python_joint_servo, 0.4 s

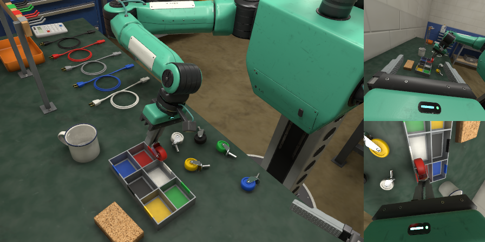R joints 87 33 -87 122 -111 100 -10, 511 -106 895, 32 -14 -94, 94 15 30, 7. L joints 16 66 -2 113 -38 55 -58, 518 294 1063, 27 -96 -7, -96 -28 4, 110. Torso joints 536. Camera 753 343 1455, -44 -58 -69, -83 56 5
right.servo_j([1.518, 0.568, -1.526, 2.131, -1.938, 1.740, -0.169])
right.gripper.move(0.007)
left.servo_j([0.282, 1.155, -0.041, 1.979, -0.665, 0.965, -1.007])
left.gripper.move(0.110)
torso.move(0.536)

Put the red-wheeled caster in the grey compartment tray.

right.servo_j([1.518, 0.635, -1.543, 2.112, -1.968, 1.738, -0.213])
right.gripper.move(0.000)
left.servo_j([0.281, 1.155, -0.040, 1.978, -0.664, 0.966, -1.008])
